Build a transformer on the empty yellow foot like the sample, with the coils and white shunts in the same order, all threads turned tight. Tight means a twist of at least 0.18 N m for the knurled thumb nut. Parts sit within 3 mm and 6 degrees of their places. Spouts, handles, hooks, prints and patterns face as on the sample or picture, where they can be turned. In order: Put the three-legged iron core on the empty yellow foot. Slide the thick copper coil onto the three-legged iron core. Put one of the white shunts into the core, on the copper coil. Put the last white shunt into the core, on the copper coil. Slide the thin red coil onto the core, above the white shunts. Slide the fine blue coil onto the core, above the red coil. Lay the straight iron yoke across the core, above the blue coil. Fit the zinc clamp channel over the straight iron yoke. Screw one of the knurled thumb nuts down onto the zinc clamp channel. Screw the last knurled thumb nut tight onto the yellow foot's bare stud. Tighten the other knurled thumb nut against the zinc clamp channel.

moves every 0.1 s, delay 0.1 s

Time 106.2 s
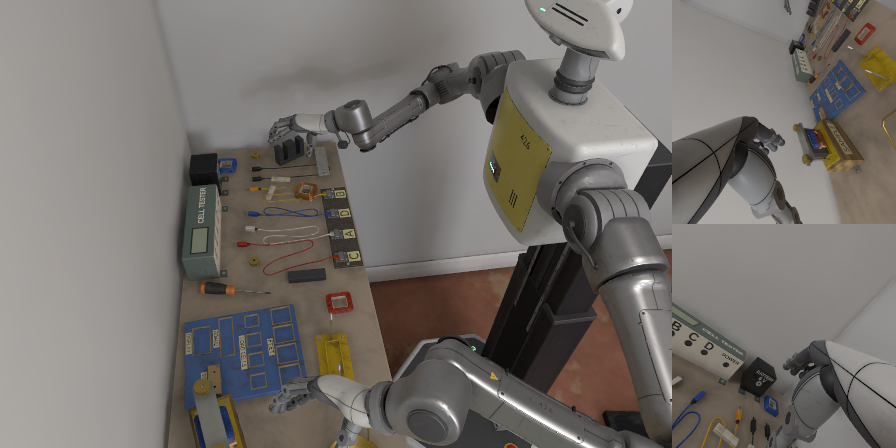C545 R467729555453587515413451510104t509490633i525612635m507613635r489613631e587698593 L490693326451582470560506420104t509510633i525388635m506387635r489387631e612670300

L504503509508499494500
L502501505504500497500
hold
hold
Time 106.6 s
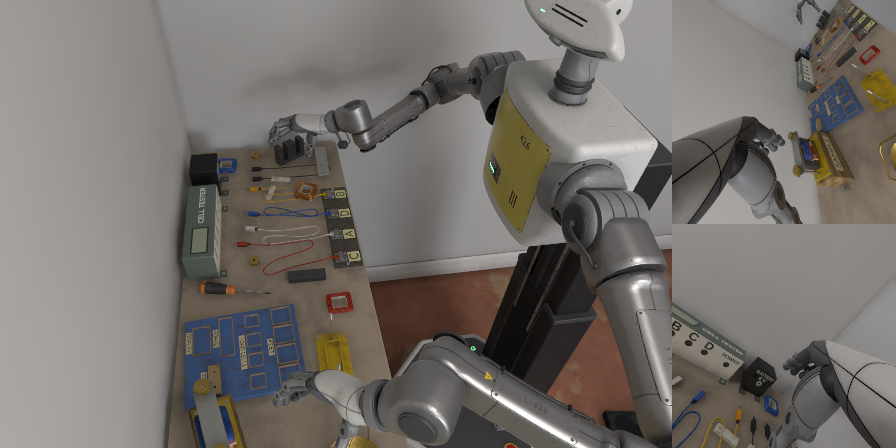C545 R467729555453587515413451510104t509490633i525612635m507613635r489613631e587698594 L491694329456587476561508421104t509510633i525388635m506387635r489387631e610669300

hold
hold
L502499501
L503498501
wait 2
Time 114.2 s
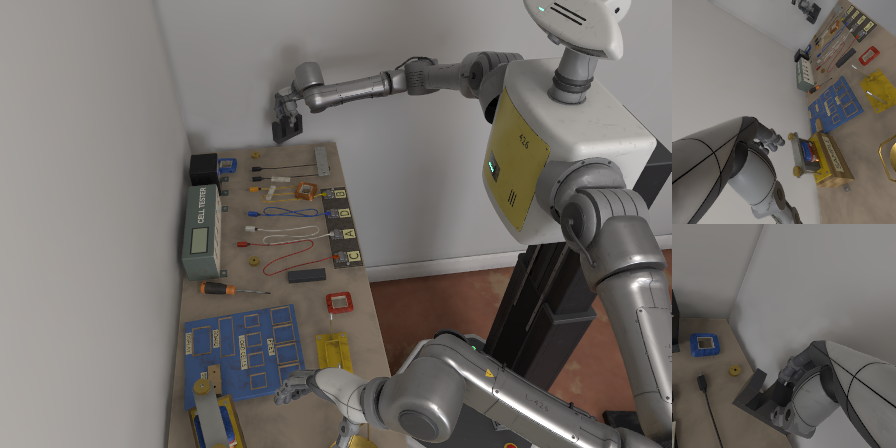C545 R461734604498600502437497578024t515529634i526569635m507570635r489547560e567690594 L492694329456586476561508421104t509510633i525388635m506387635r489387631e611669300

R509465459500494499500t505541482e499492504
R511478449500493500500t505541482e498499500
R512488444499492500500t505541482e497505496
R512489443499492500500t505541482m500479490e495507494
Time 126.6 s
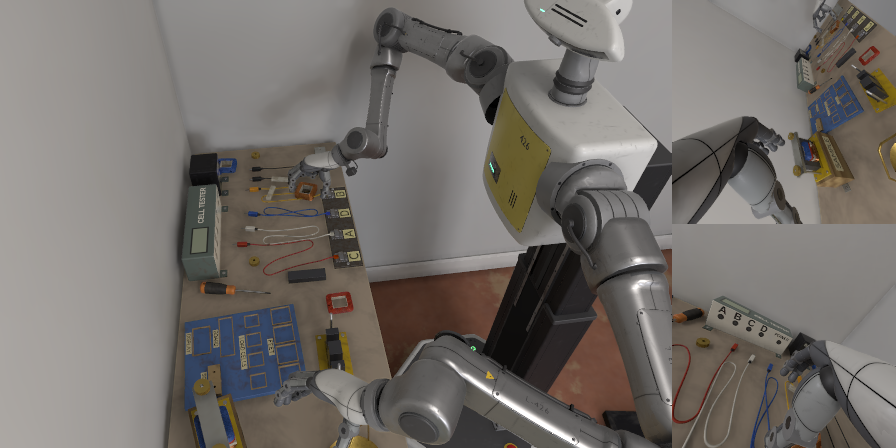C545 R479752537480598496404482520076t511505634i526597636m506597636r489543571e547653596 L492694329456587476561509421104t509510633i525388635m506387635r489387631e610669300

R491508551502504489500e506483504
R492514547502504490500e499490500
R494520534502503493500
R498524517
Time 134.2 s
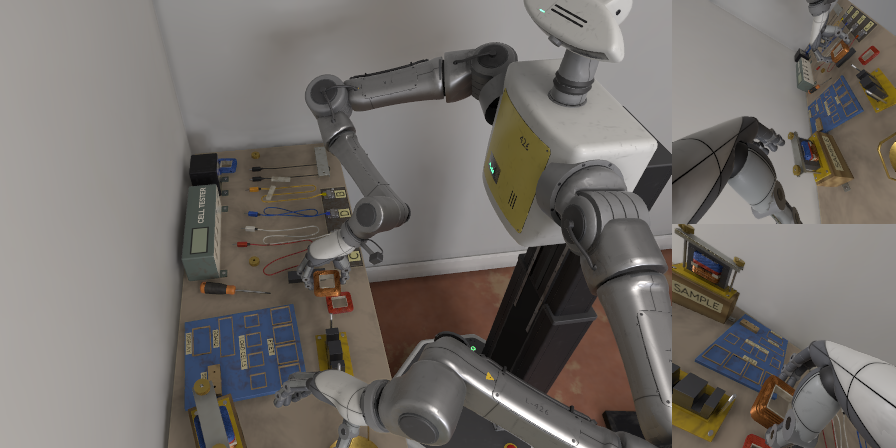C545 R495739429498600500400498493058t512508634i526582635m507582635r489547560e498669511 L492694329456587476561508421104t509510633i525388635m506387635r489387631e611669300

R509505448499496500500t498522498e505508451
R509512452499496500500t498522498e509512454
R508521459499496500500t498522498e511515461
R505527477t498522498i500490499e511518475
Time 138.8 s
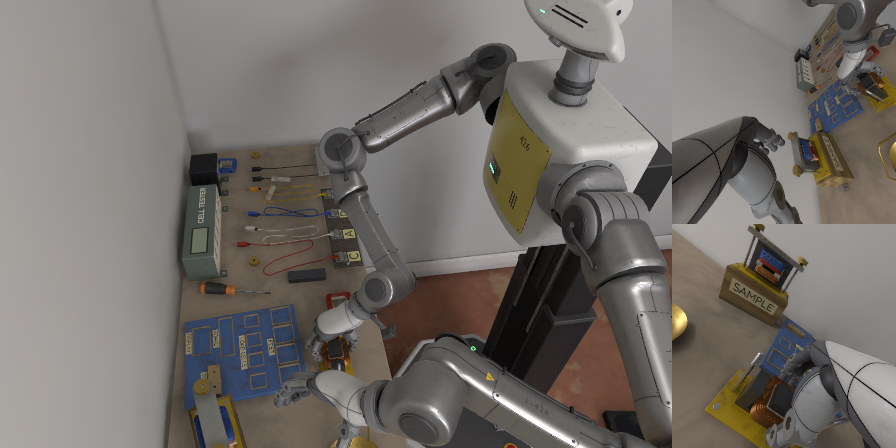C545 R498764403498600500401498486058t512508634i526582635m507582635r489547560e506685489 L492694329456587476561509421104t509510633i525388635m506387635r489387631e611669300

R501504501t497522498
R501504502t497522498
R501504502t497522498
R501505501t497522498
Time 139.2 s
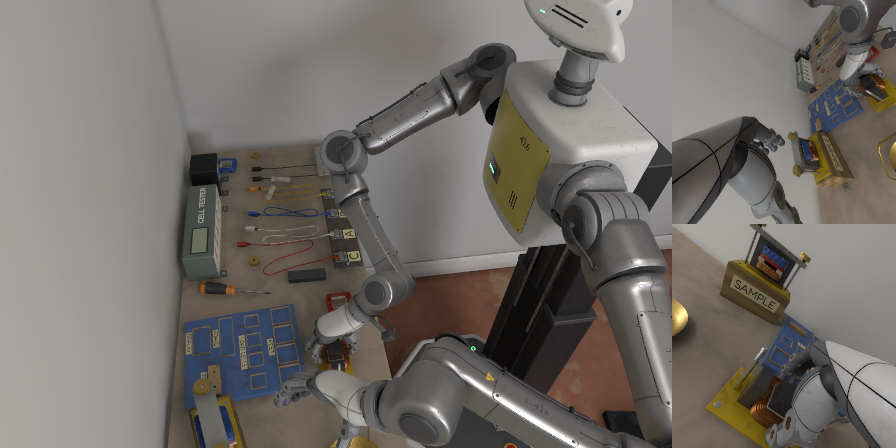C545 R498767403498600500401498485058t512508634i526582635m507582635r489547560e507686489 L492694329456587476561509421104t509510633i525388635m506387635r489387631e611669300

R501504501t497522498i500491499
R501504501t497522498
R501502501t497522498
R501501501t497522498
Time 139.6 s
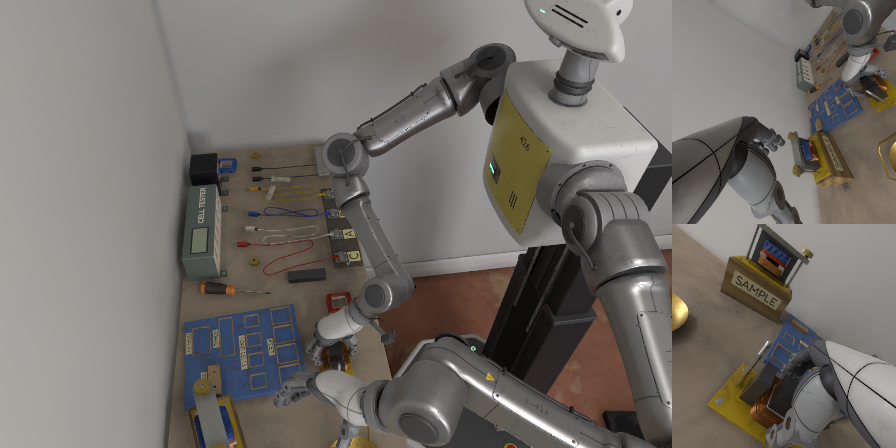C545 R498769403498600500401498485058t512508634i526582636m507582635r489547560e508688489 L492694329456587476561509421104t509510633i525388635m506387635r489387631e611669300

Rt497522498
R501498501t497522498
Rt497522498
Rt497522498
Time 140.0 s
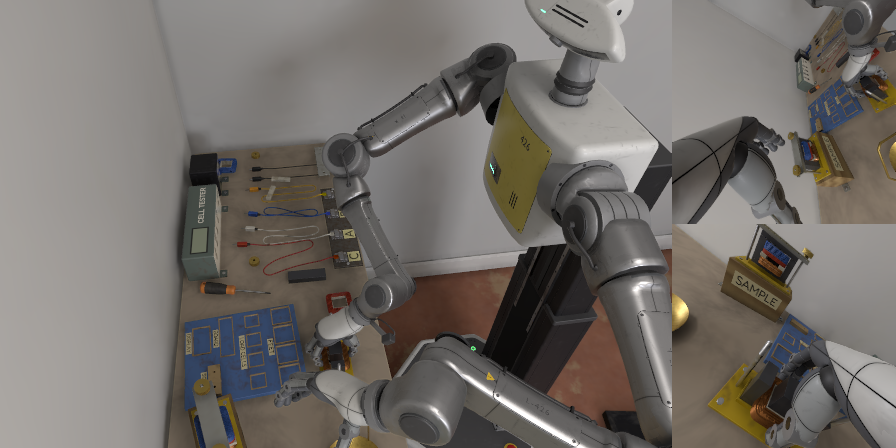C545 R498769403498600500401498485058t512508634i527582636m507582635r489547560e508688489 L492694329456587476561509421104t509510633i525388635m506387635r489387631e610669300

R501499502t497522498
Rt497522498
Rt497522498
Rt497519498i499492498m500491497
Rt499508500i499497500m500496499
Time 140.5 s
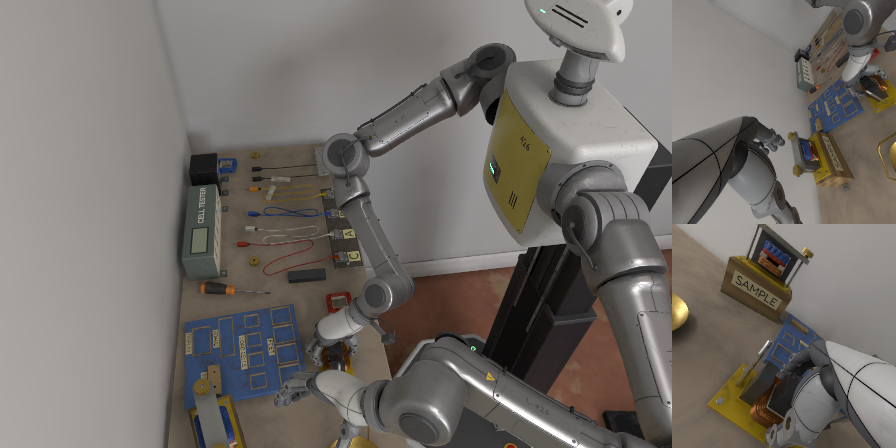C545 R498769403498600500401498485060t511506634i526583636m507583635r489547560e508688489 L492694329456587476561509421104t509510633i525388635m506387635r489387631e610669300

Rt500499500i500501500m499500500
R501499501m500501500
Ri500501500m500501500
Rt500499500i500501500m500501500
Rt500498500i500502500m500502500
Rt499495500i500507500m500507500r500499502
Rt499496500i500509500m500510500r500499505
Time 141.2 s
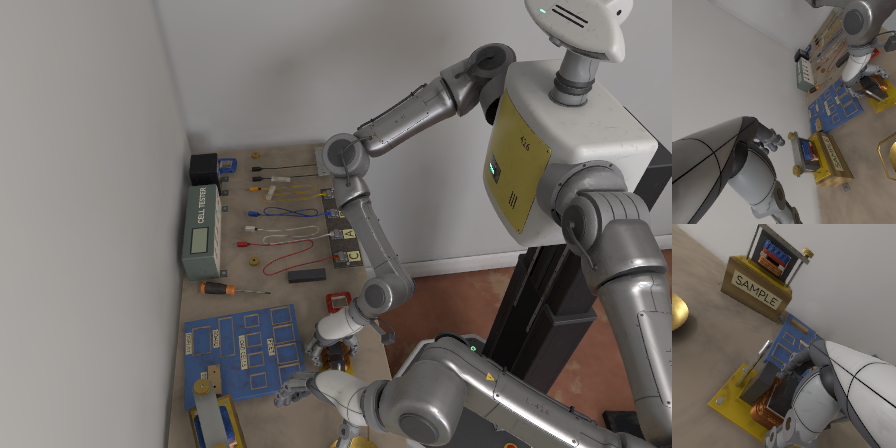C545 R498769403498600500401498485067t511503634i526586636m507586635r489546561e508688489 L492694329456587476561509421104t509510633i525388635m506387635r489387631e610669300

Rt500499500i499508500r500499506
Rt500502500r500499506
R501494501t501504500r500499505
R501486501r500498504
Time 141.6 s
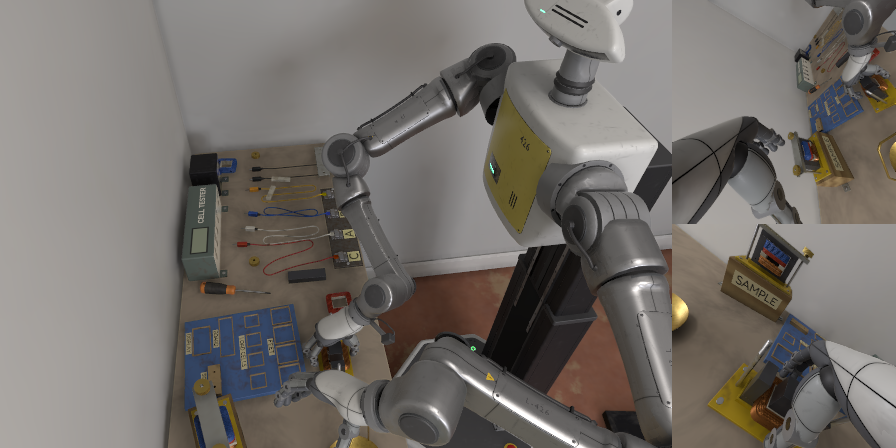C545 R498768403498600500401498485075t511503634i526594636m507594635r489545568e507687489 L492694329456587476561509421104t509510633i525388635m506387635r489387631e610669300

R500473501t501503500r500499503
R501461501t500503500e490479501
R501455501e488473501
R501454501e489473501
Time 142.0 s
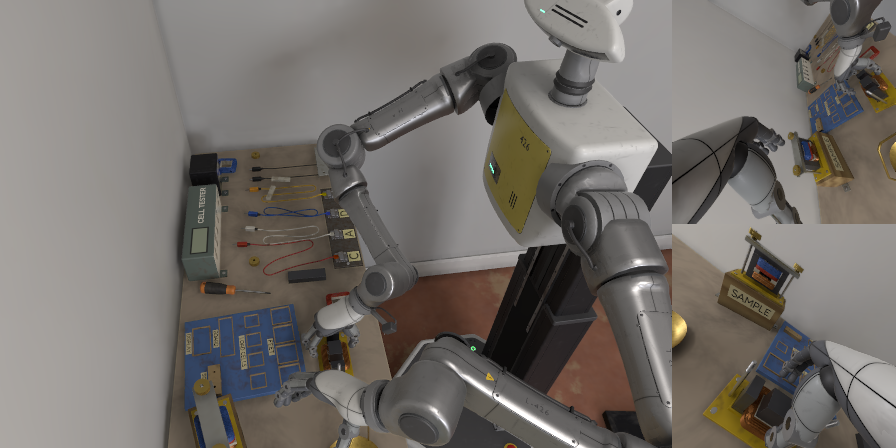C545 R498754403498600499401498485071t511507634i525594636m507594635r489544571e504680490 L492694329456587476561509421104t509510633i525388635m506387635r489387631e610669300

R501462501
R501474501
R501487502
R501495501
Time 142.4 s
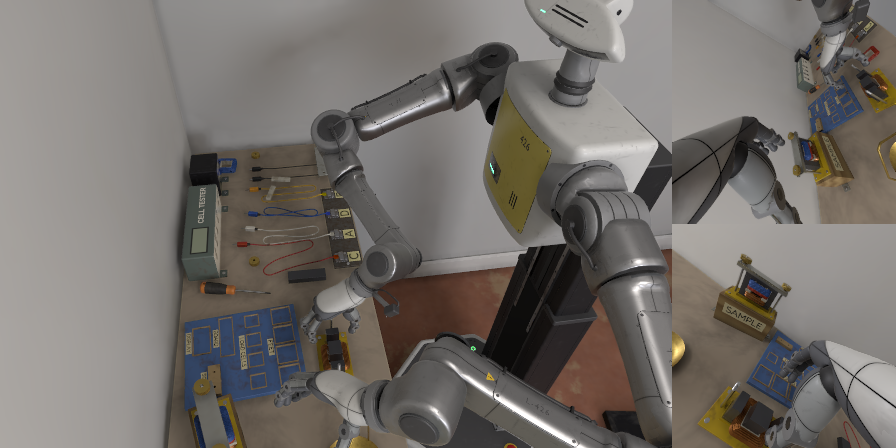C545 R498743403498600499401498486071t511507634i525594636m507594635r489544571e501674491 L492694329456587476561509421104t509510633i525388635m506387635r489387631e611669300

hold
R501499501
hold
Rt500499500i499502500m499497499
Rt499495501i497508501m498478492
Rt498488500i494514500m498460473
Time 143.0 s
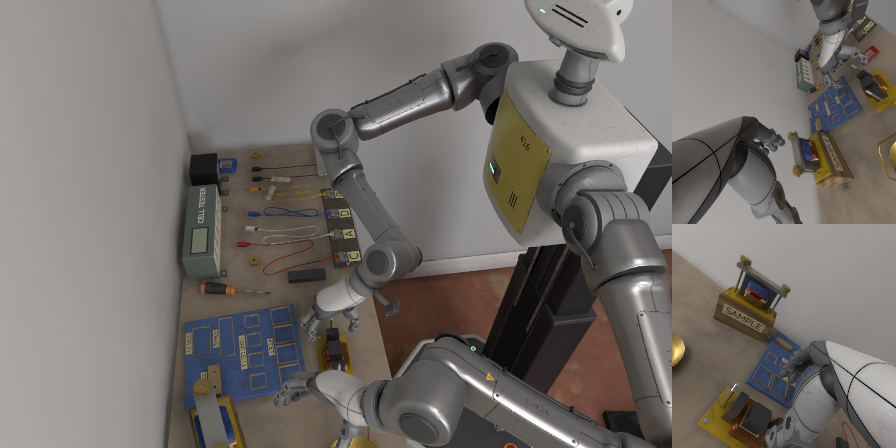C545 R498743403498600500401498485071t511505634i524597636m506587633r489544571e501674491 L492694329456587476561509421104t509510633i525388635m506387635r489387631e611669300

Rt498486499i493514498m500461456
Rt498489499i494509498m503477457
Rt499494499m502492474
Rm500498490
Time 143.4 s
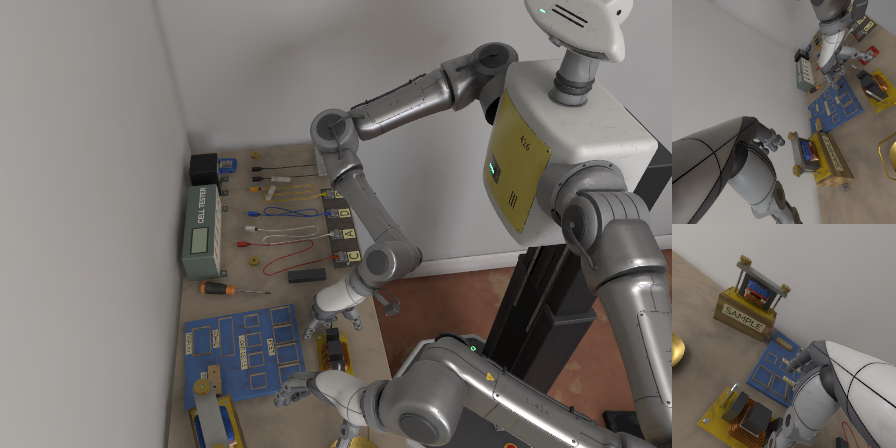C545 R498743403498600500401498485073t509490633i517612634m507547584r489544571e501674491 L492694329456587476561509421104t509510633i525388635m506387635r489387631e611669300

Rm500500497
Rt500501500i500495501
R500499507500500501500t501504500i500491501m500500499
R498499516499501503500t501507501i500489501
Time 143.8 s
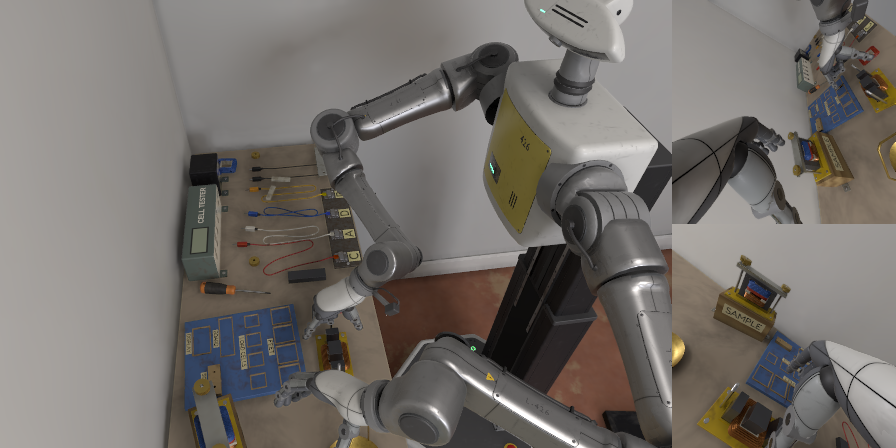C545 R498743403498600500401498485069t509492633i517607635m507547581r489544571e501674492 L492694329456587476561509421104t509510633i525388635m506387635r489387631e611669300

R494499531498502505500t502509500i500490500e496500524
R491500544497503508500t502510500i500495500e495500536
R489500552497503509500t502510500i500495500e496500542
R489500555497504510500t500504500i500495500e498500545
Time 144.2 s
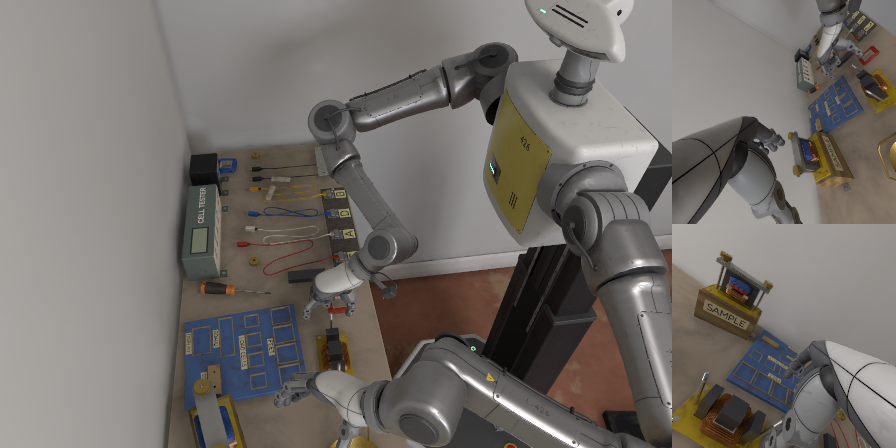C545 R494743419487599496401487489052t511504634i517597635m507547580r489544571e499674506 L492694329456587476560509421104t509510633i525388635m506387635r489387631e610669300

R489500555497504510500i499499500e501500545
R489501554498504510500t500502500i500499500e503500546
R488501555498503510500t500509500i500492500m500500498r500500499e505498546
R489501555497503510500t500502500i500499500m500500499r500499500e508498546
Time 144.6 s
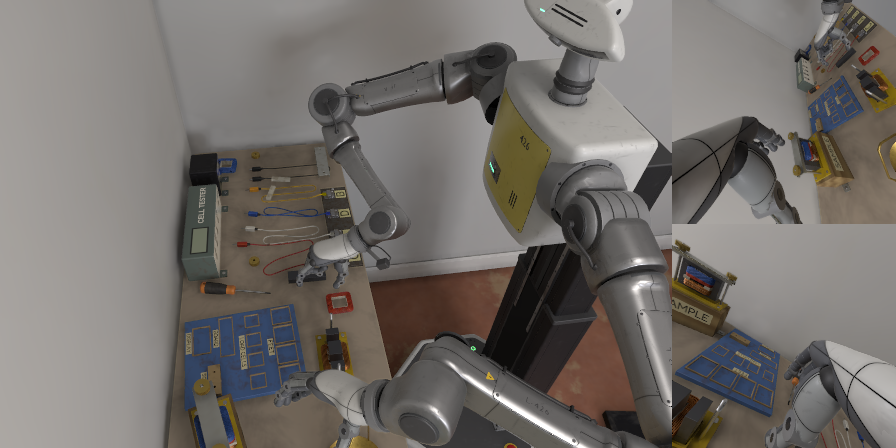C545 R488743442473596493404472495046t512508634i516593635m507547580r489544571e500673526 L492694329456587476560509421104t509510633i525388635m506387635r489387631e611669300

R489501555497504510500m500500501e510498546
R489501555497504510500m500500501r500500501e512497544
R488501555498504509500e514495544
R488502555498504508500e516493543
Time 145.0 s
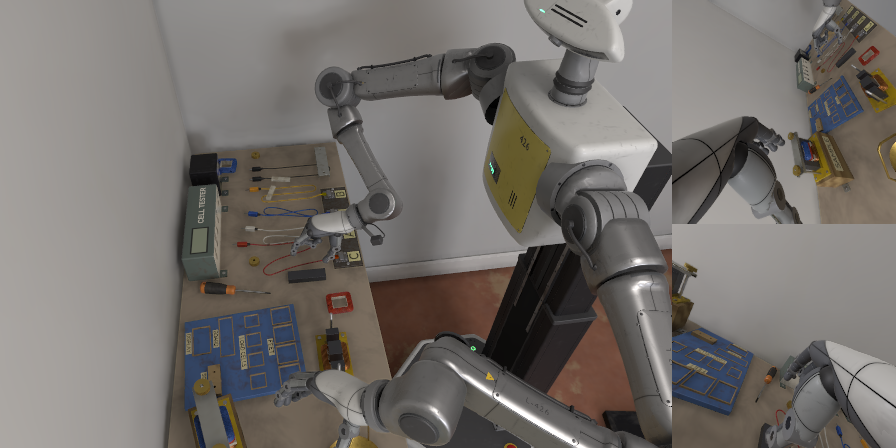C545 R483743465459591491409459501047t512508634i516594635m507547580r489543572e505672546 L492694329456587476560509421104t509510633i525388635m506387635r489387631e611669300

R487503555498504507500e517490542
R487504554498503505500e518486541
R487504554499503502500e519483538
R487504554499504500500e523485539
